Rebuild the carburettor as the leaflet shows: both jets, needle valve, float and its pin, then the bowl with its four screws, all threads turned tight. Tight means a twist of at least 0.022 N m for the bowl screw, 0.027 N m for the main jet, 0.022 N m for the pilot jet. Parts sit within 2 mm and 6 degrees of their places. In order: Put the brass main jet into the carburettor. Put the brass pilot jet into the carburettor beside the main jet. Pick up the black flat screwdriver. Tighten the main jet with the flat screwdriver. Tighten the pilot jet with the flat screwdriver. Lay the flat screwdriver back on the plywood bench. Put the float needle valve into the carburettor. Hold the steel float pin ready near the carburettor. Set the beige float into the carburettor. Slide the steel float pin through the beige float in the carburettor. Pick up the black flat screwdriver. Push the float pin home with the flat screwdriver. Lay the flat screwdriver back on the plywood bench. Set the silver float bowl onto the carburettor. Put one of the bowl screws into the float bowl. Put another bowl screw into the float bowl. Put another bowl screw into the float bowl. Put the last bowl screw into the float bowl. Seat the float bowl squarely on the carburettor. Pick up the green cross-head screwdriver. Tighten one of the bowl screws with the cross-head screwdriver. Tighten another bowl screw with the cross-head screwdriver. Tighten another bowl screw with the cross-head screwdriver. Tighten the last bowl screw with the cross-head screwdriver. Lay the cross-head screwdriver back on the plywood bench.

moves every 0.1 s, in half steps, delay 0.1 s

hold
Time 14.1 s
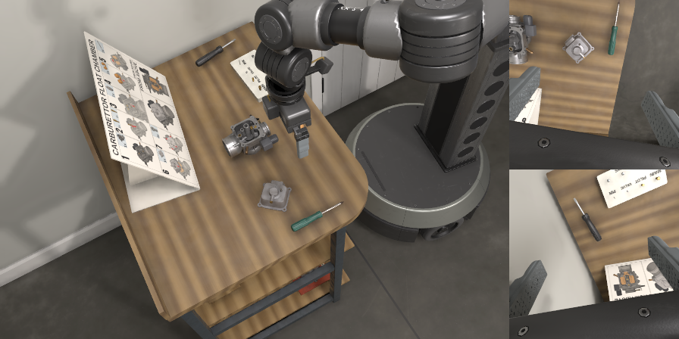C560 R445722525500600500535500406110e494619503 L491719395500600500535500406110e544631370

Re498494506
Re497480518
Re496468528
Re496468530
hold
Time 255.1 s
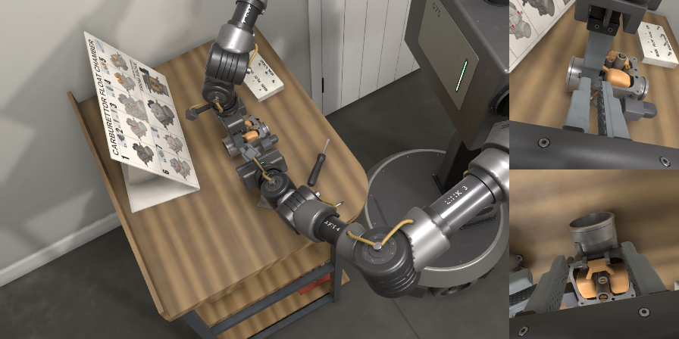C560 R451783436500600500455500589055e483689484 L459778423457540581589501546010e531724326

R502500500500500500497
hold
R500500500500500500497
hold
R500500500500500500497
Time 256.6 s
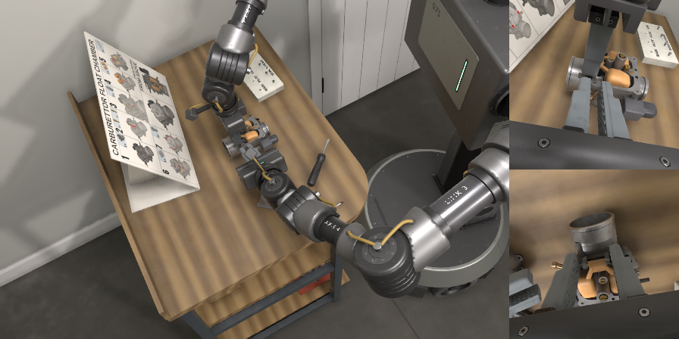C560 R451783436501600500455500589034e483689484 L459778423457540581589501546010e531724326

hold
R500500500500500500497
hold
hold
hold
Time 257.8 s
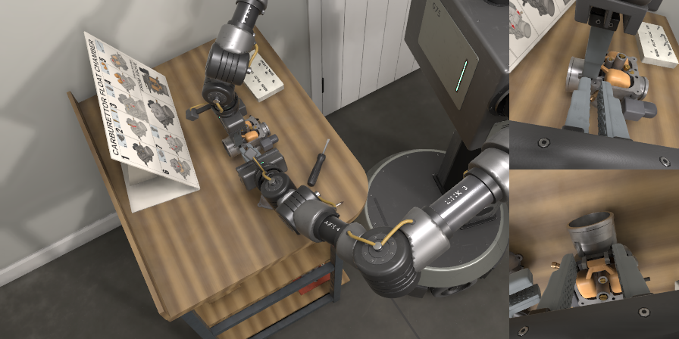C560 R452783436501600500455500589040e483689484 L459778423457540581589501546010e531724326

R500462500
R500460500
R500468500
R500482500
hold
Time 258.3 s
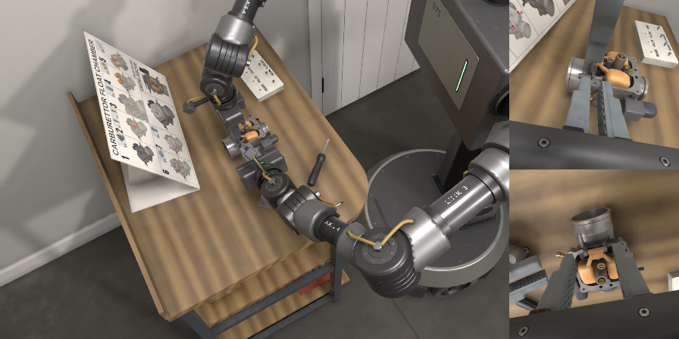C560 R452775436501600500454500589040e484684485 L460778423457540581589501546010e531724326

hold
hold
L498498500509492483500
L496498499520484465500e500506502
L494498499530474444500
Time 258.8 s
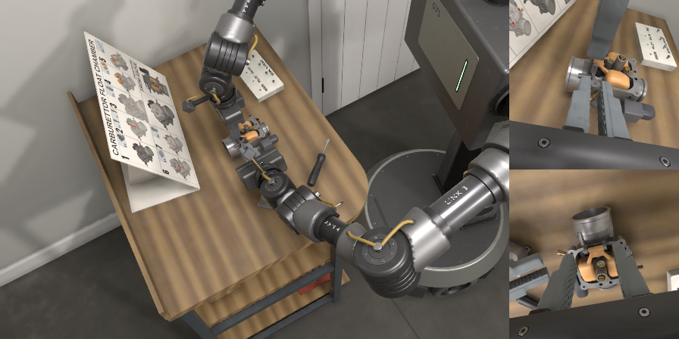C560 R452775436501600500455500589040e484684485 L459778423457540581587493549010e531725326

L494498499537468429500
L494498497543464418500
L494498497546462415500
L492498497544462414500
L492498499544464412500
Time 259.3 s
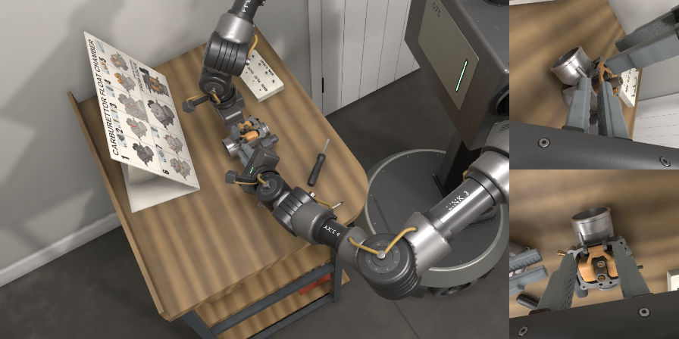C560 R452775436501600500455500589040e484684485 L458777422459539583540426554010e533731326

L494498499544464412500
L494498499542464412500
L494498499542464412500
L492498499543462410500e503522509
L492498497541462410500
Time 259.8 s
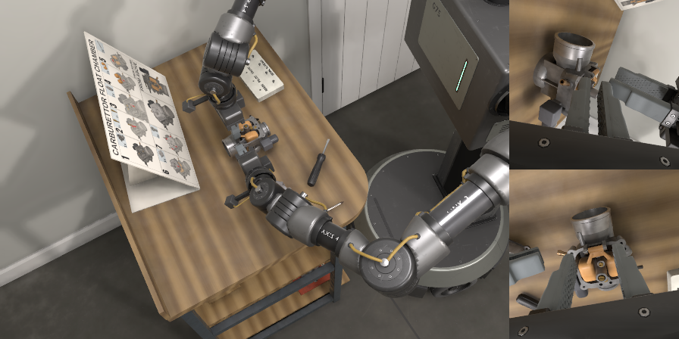C560 R452775436501600500455500589040e484684485 L456777422462538585461411522010e534739328

L492496497540464412500
L494498499540464412500
L494498499540464412500
L492498499541464410500
L492498497539466409500
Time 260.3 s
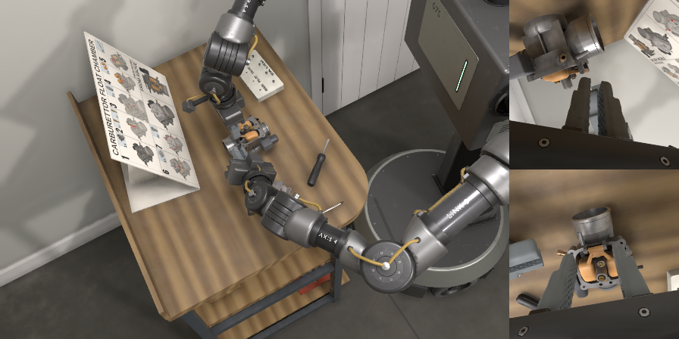C560 R452775436501600500455500589040e484684485 L454776421464537586410463478010e534745331

L492498499539466409500
L492496499538466411500
L494498499536466411500e497514518
L494498497533470419500
L496498499526476434500
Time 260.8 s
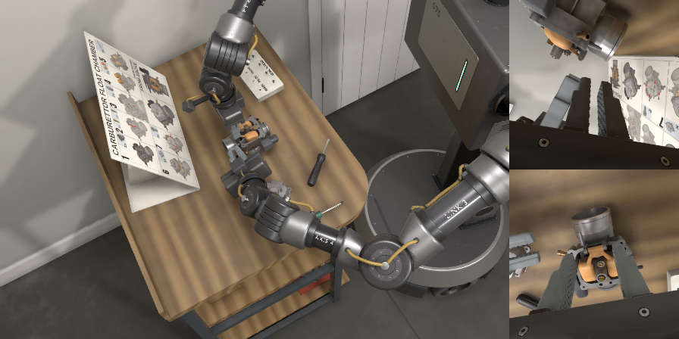C560 R452775436501600500455500589040e484684485 L452776421467536587421541454010e533749336

L496500499519482451500
L498498500511490474500
hold
hold
L500500500500500500500
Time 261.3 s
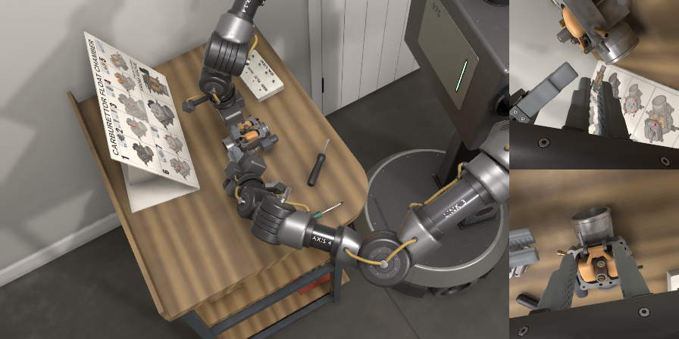C560 R452775436501600500455500589040e484684485 L452776421467535588437561452010e533750337

hold
R513496498500494500500
R536488494502486500500
R567478490504476499500
R598470485509466496500 L502498500
R621476481509458494500
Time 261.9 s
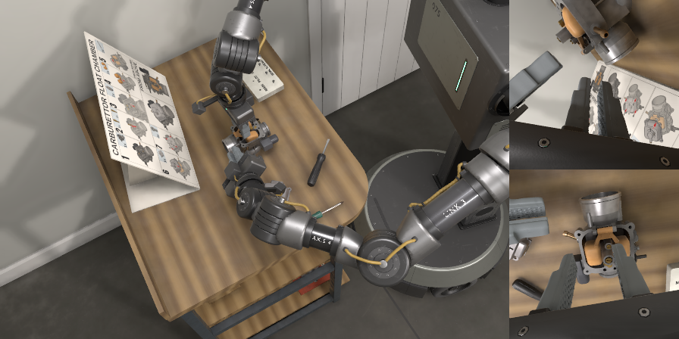C560 R463771434501600503442498581040e485679485 L452776421468535588437562452010e533750337

R632494477509452494500
R634522477510452492500e516492456
R630552479510454490500
R617572480510458490500
R605580482508462491500
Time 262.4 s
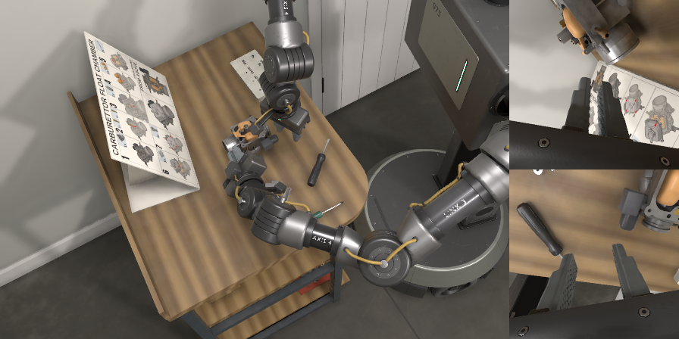C560 R494778429505599512416497554040e488679475 L452776421468535588437561452010e533750337

R586572487505470493500
R565556491503478494500
R540536495501486496500
R519516497
R504504499
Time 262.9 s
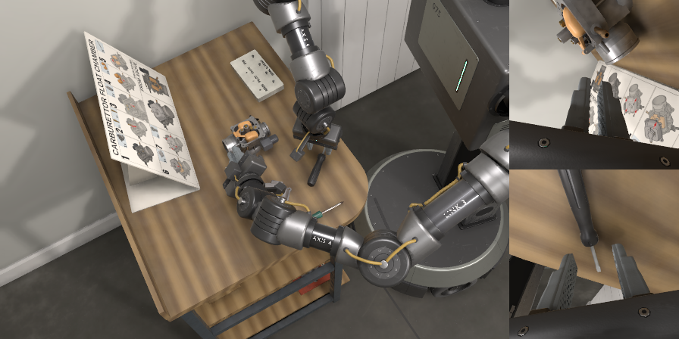C560 R508790427506599516408499538040e490688465 L452776421468535588437561452010e533750337

hold
hold
R500522498500502498500
R500546498
R500558498502502498500
R500550500
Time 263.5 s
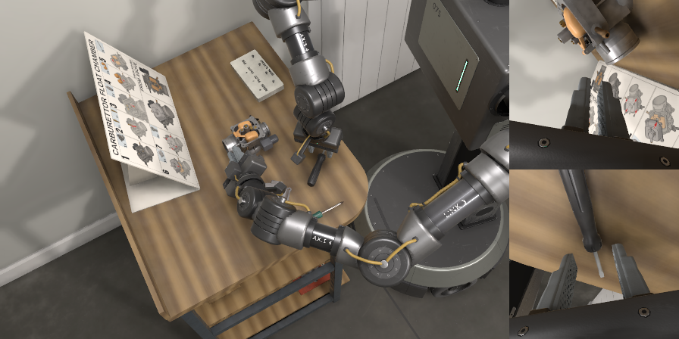C560 R508796426507598516408500539040e489694464 L452776421468535588437561452010e533750337

R502532500
hold
hold
hold
hold
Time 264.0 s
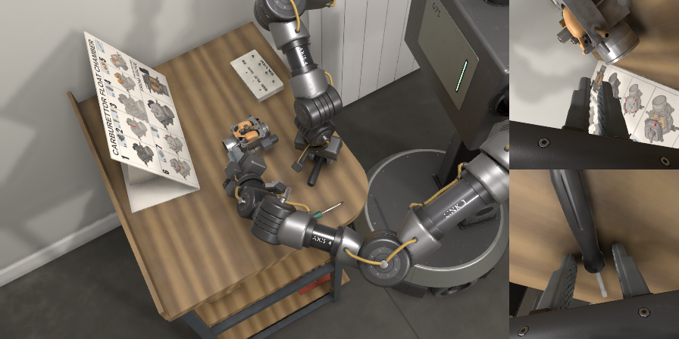C560 R508801426507598516408500539040e489697463 L452776421468535588437561452010e533750337

R500500500500500500460
hold
hold
hold
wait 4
R500476500
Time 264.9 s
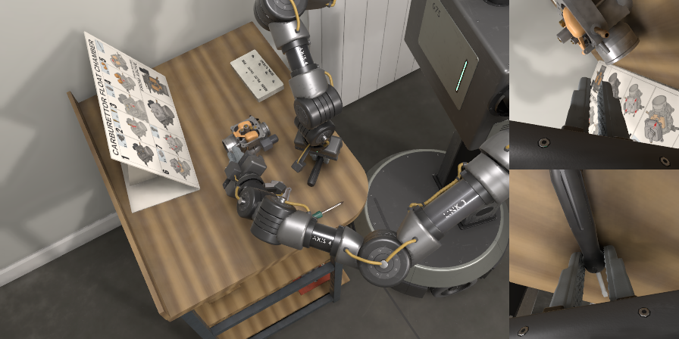C560 R508801426507598517408500539022e489697463 L452776421468535588437561452010e533750337

R498452502500502500500
R489434506498508502500e498444524
R481430515497514504500
R461426527495528505500
R444424541493540505500
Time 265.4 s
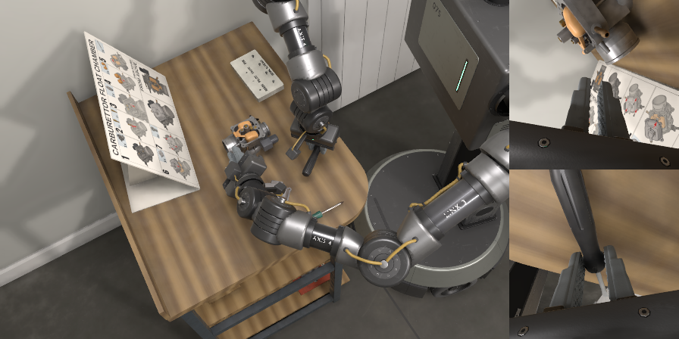C560 R505789428506599515411499545022e489688467 L452776421468535588437561452010e533750337

R424418551491554506500
R409416553490560508500
R392426546492564509500
R377442531494564509500
R363466514496562511500
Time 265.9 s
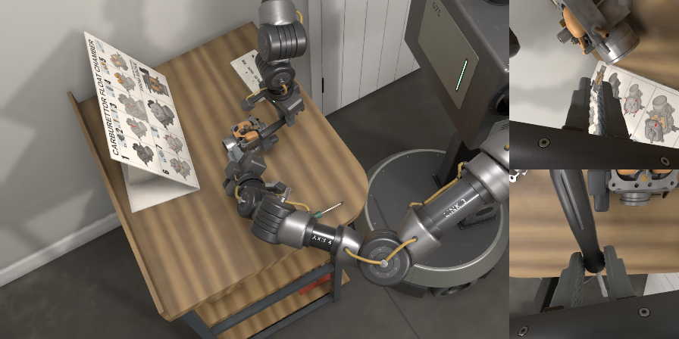C560 R481769440505600504446499584022e485676493 L452776421467535588437561452010e533750337

R355482502496560513500e500502500
R356494499496558513500
R359496495496554511500
R373500493496546511500
R394506491496536509500
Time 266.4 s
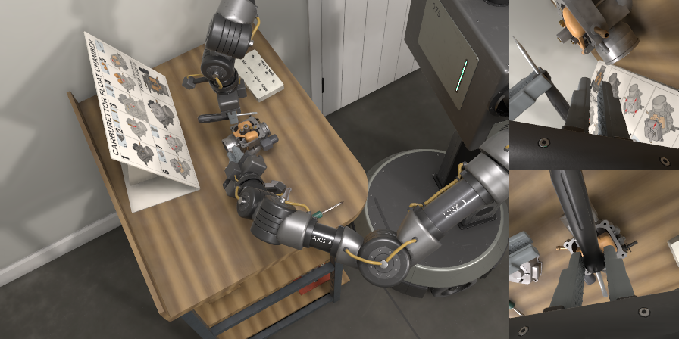C560 R447766440497600500491500600022e484680488 L452776421467535588437561452010e533750337

R417522487499524508500
R434536482
R459548480502504502500
R478552484500500502500
R498550489
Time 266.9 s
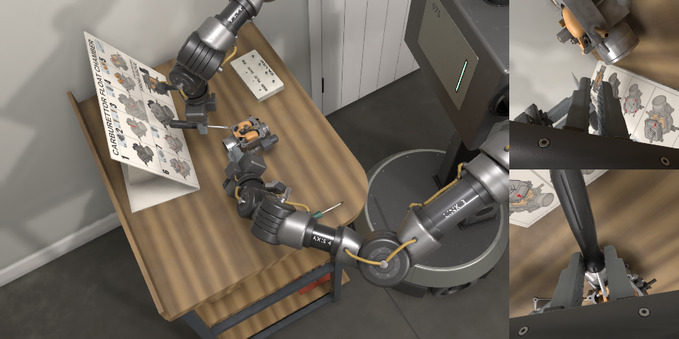C560 R433774437495600500502500600022e485691475 L452776420468535588437562452010e533750337

R509542496
R511526498
hold
hold
hold
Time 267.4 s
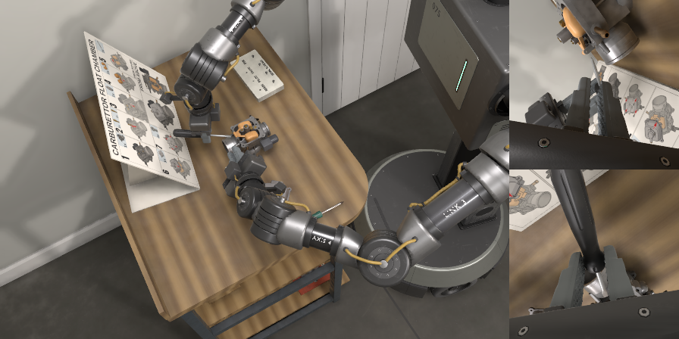C560 R434780436494600499502501600022e484694476 L452776421468535588437561452010e533750337

hold
R506502501
R510504500
R512504500
R510502500
R510502500
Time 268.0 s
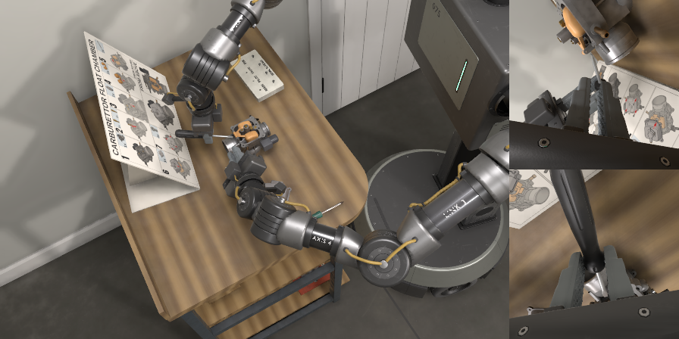C560 R435781436494600500502501600022e484694478 L452776421468535588437561452010e533750337

R510502500
R510502500
R510500500
R508500501
hold
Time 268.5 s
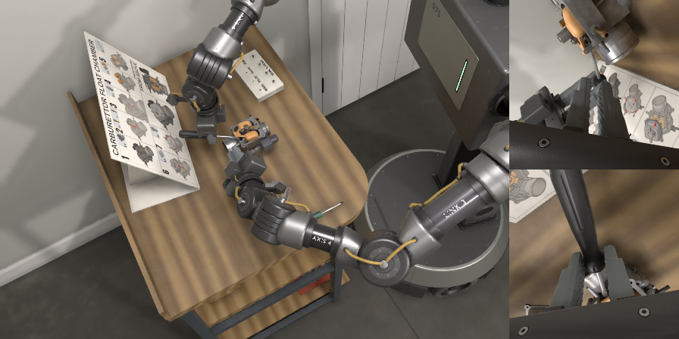C560 R438782436494600499502501600022e483693480 L452776421468535588437561452010e533750337

hold
hold
R500500498
hold
R502500498
hold
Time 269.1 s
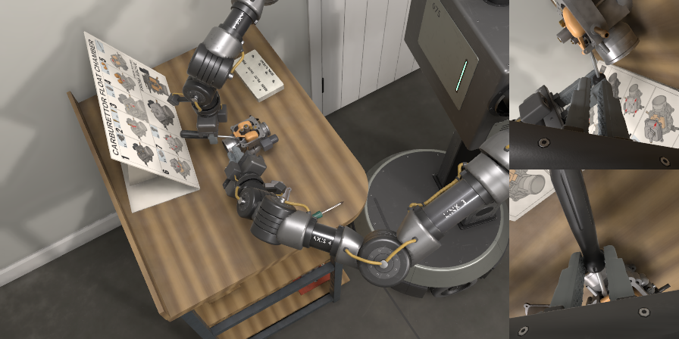C560 R438782436494600499502501600022e483694480 L452776421468535588437561452010e533750337

hold
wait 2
R504500499
R506500499
R508500499
R508500499
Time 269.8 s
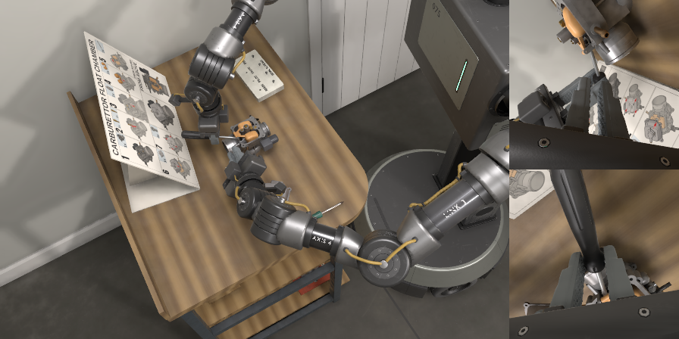C560 R439782436494600499502501600022e483693480 L452776421468535588437561452010e533750337

hold
hold
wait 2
R502500502
hold
hold
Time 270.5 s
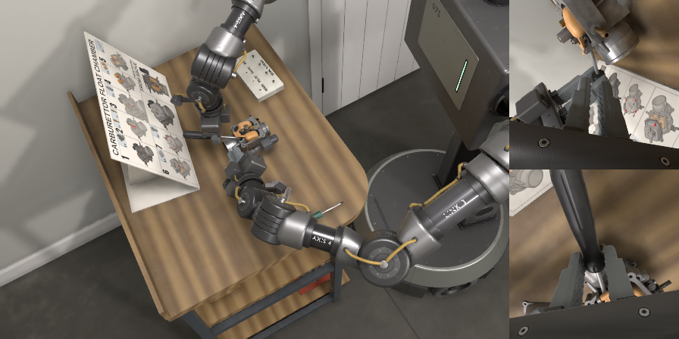C560 R440782436494600499502501600022e483693481 L452776421468535588437561452010e533750337

R500498502
hold
hold
R500500502
hold
hold
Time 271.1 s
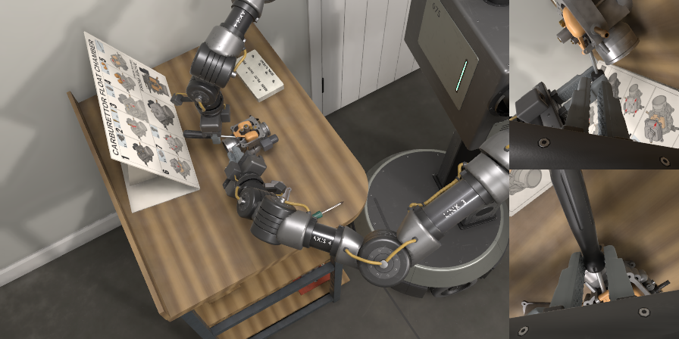C560 R440782437494600499502501600022e483693482 L452776421468535588437561452010e533750337

R502498502
hold
hold
hold
hold
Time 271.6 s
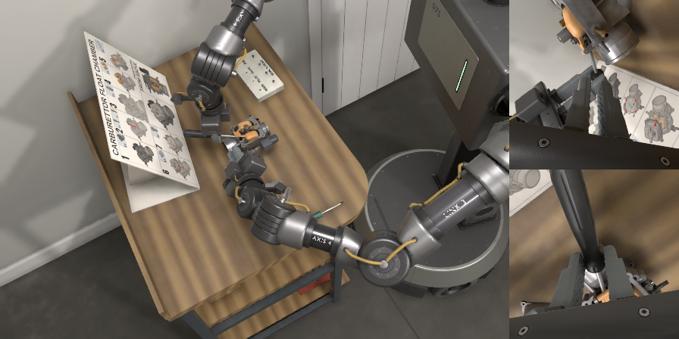C560 R440782437494600499502501600022e482693482 L452776421468535588437561452010e533750337

hold
hold
hold
R502500500
hold
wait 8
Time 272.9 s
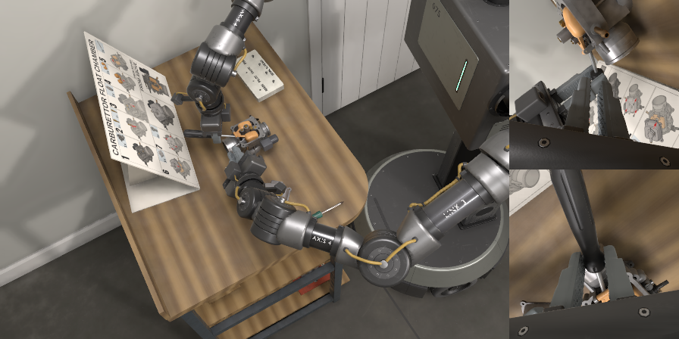C560 R440782437494600499502501600022e482693482 L452776421468535588437561452010e533750337

R502498502
hold
hold
R500500500
hold
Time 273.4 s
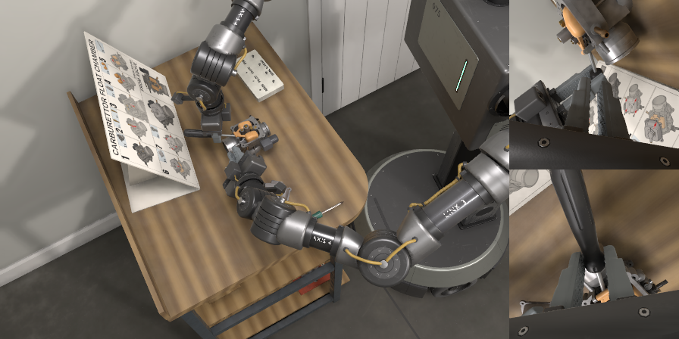C560 R440782437494600499502501600022e482693483 L452776421468535588437561452010e533750337

hold
hold
hold
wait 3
R500498500
hold
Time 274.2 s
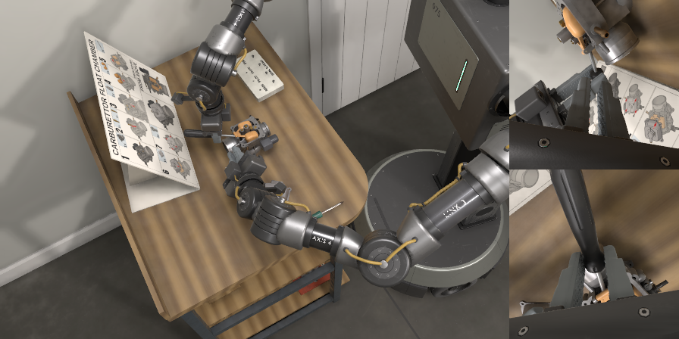C560 R440782437494600499502501600022e482693483 L452776421468535588437561452010e533750337

R498498498
R496498497500500498500
R496500497501500496500
R496500499501500496500
R498500500501500496500
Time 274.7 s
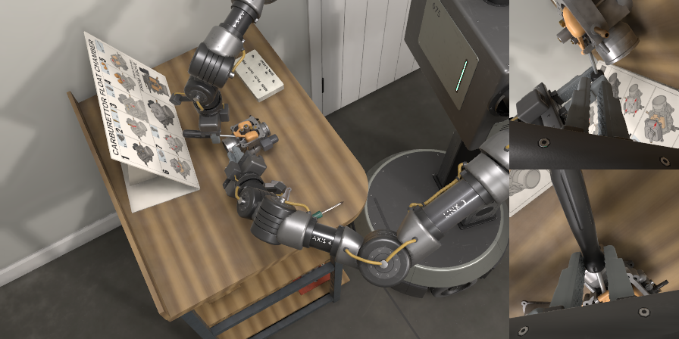C560 R440782437496600500502500600022e483694480 L452776421468535588437561452010e533750337

R498498502499500496500
R500500502499500496500
R500500502500500498500
hold
R502498500
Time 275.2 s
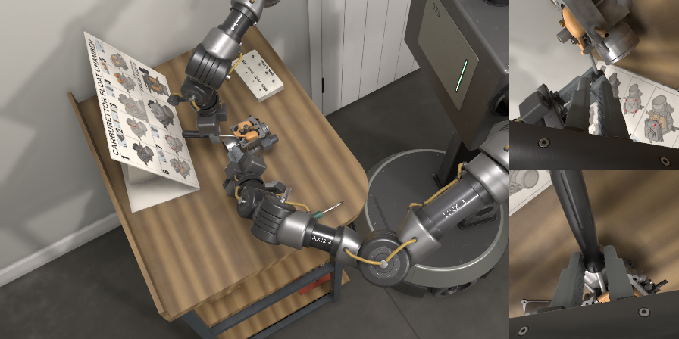C560 R439782437499600500502500600022e483694479 L452776421468535588437561452010e533750337

hold
hold
hold
hold
hold
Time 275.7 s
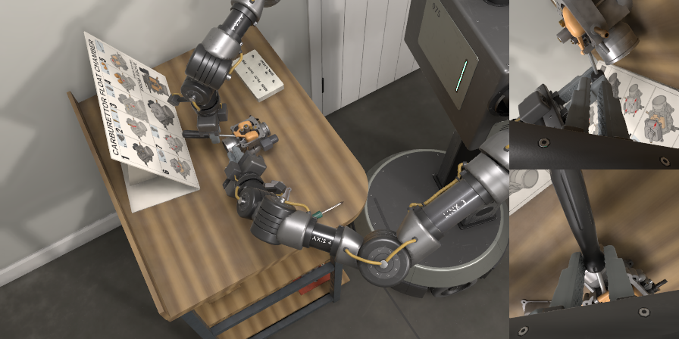C560 R440782437498600500502500600022e483694479 L452776421468535588437561452010e533750337

hold
hold
R500500502501500496500
R500500502499500492500
R500502500500500490500
R500502500499500492500
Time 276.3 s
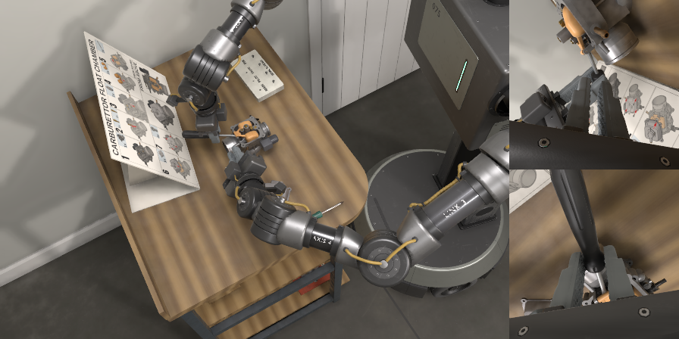C560 R439783437503600499502500600022e484696477 L452776421468535588437561452010e533750337

hold
R502498502
hold
R502498502
hold
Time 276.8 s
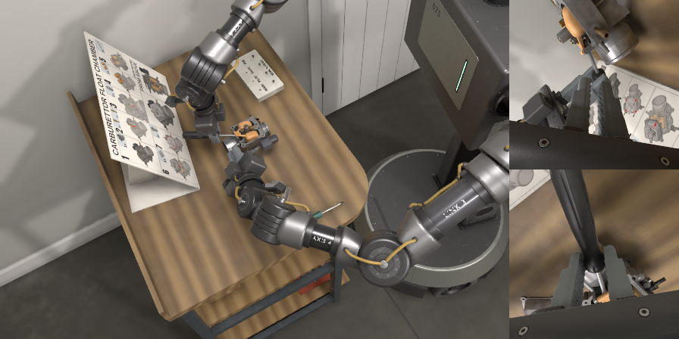C560 R439783437505600499502501600022e484696476 L452776421468535588437561452010e533750337

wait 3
R500500500
hold
hold
R502500500
hold
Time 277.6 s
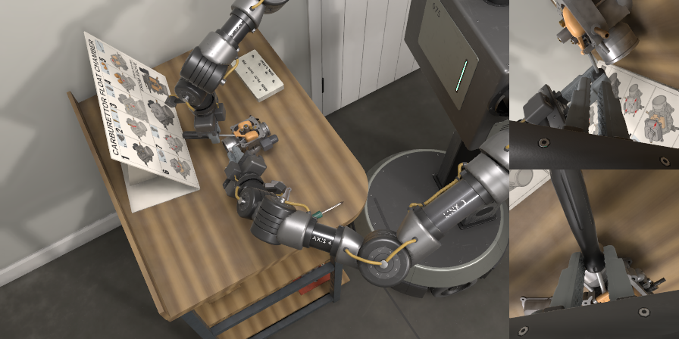C560 R439783437505600499502501600022e484696476 L452776421468535588437561452010e533750337

R500500500
R500500498
hold
R500500498
R500500498
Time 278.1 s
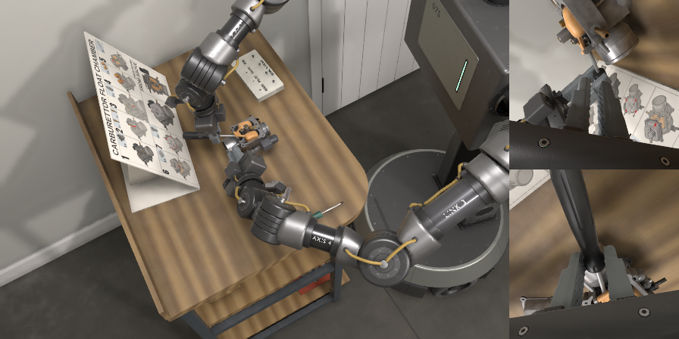C560 R440783437505600499502501600022e484697475 L452776421468535588437561452010e533750337

hold
hold
hold
hold
hold
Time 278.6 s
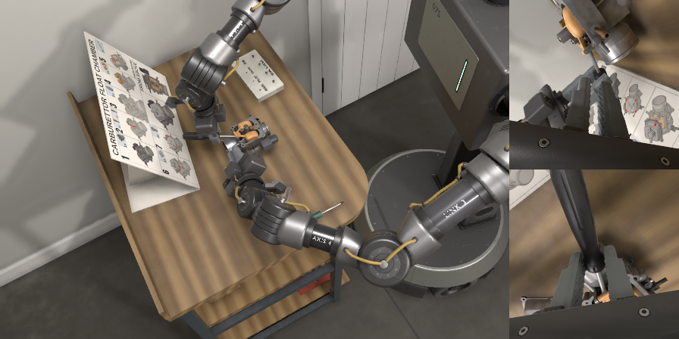C560 R440783437505600499502501600022e484697475 L452776421468535588437561452010e533750337

hold
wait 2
R500498500
hold
R500496500
hold
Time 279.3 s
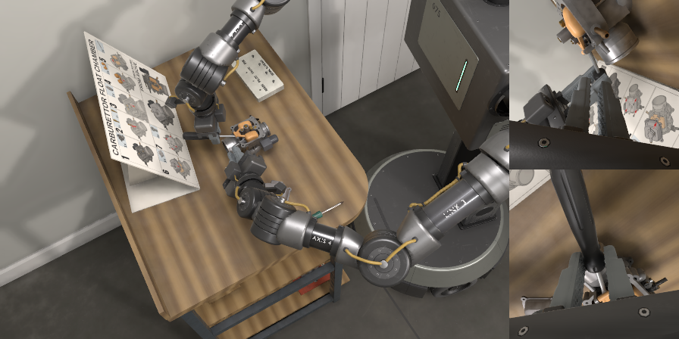C560 R440783437505600499502501600022e484697475 L452776421468535588437561452010e533750337

hold
hold
hold
hold
hold
hold
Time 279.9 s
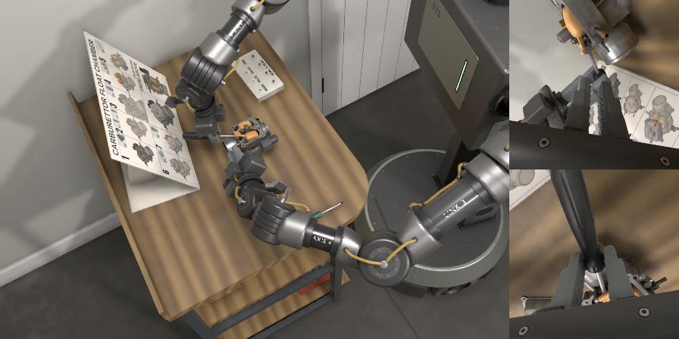C560 R440783437505600499502501600022e484696475 L452776421468535588437561452010e533750337

R500500500
R500502500
hold
hold
R500500498
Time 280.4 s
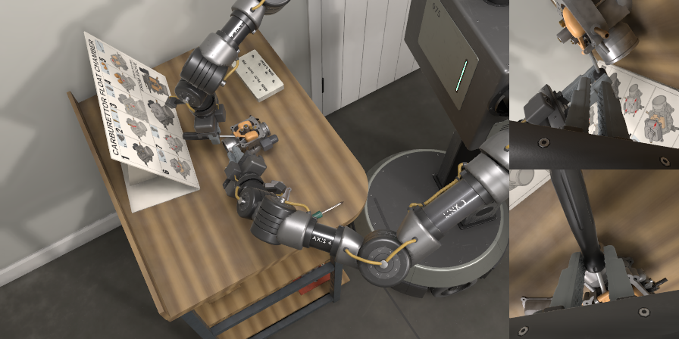C560 R439783437505600499502501600022e484697475 L452776421468535588437561452010e533750337

hold
hold
R500500500
hold
hold
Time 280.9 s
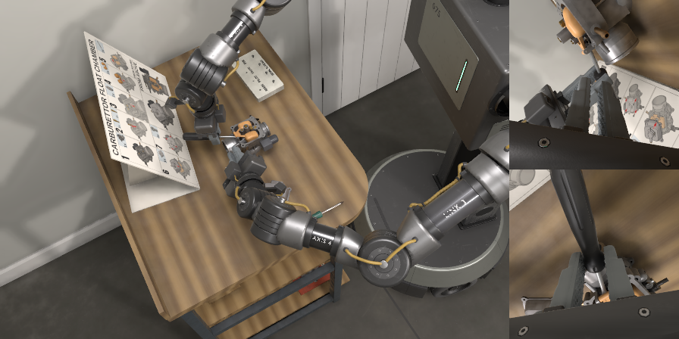C560 R440784437505600499502501600022e484697475 L452776421468535588437561452010e533750337

R500498500
hold
R500496500
hold
R502496500501500504500
R500494498500500510500
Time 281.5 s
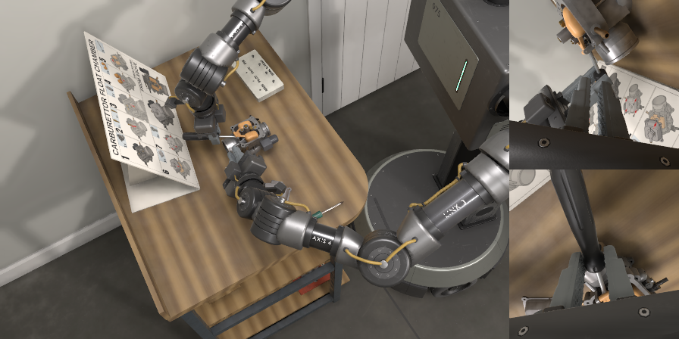C560 R439783437505600499502501600022e484697475 L452776421468535588437561452010e533750337

R500492498500500512500
R500492498500500512500
R502496498500500510500
R502498498501500508500
R502500500
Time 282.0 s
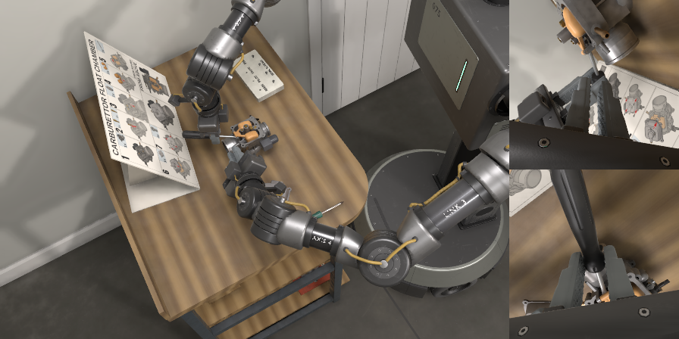C560 R440782436495600500502500600022e483694480 L452776421468535588437561452010e533750337

R502500500500500502500
hold
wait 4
R502500500
hold
R502500502
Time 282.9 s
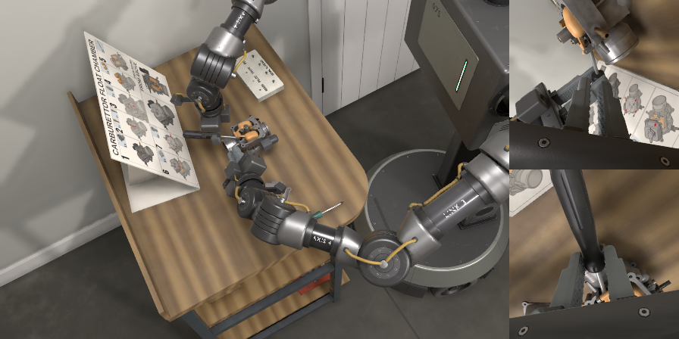C560 R440782436494600500502500600022e483693481 L452776421468535588437561452010e533750337

hold
R500498502
R500498502
hold
R500498502
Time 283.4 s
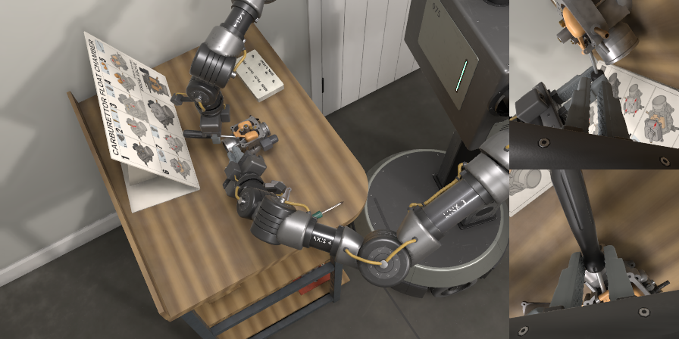C560 R440782437494600500502500600022e483693482 L452776421468535588437561452010e533750337

R500498502
hold
hold
hold
R500500500500500498500
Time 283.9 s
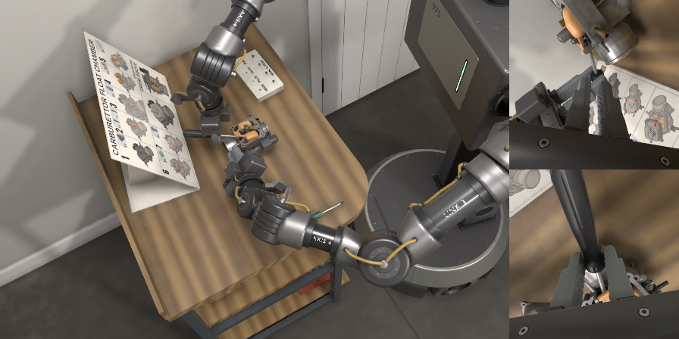C560 R440782437494600500502500600022e483693482 L452776421468535588437561452010e533750337

R500500500499500494500
R500502502500500490500
R500504502500500488500
R500506502501500486500
R500506500501500486500
